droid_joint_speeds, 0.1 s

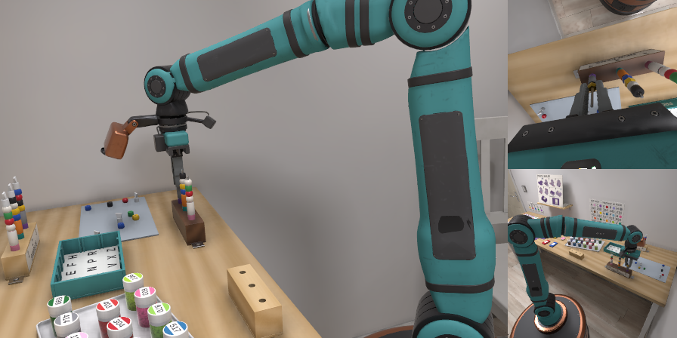R joints 63 2 104 0 74 -44, 335 -539 101, -1 0 -100, 32 95 0, 16. Base. Camera 796 363 379, -58 -77 -25, -79 62 -6

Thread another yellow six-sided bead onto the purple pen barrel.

[0.01, -0.01, 0.01, 0.03, -0.02, -0.02, 1.00, 0.000, 0.000, 0.00]
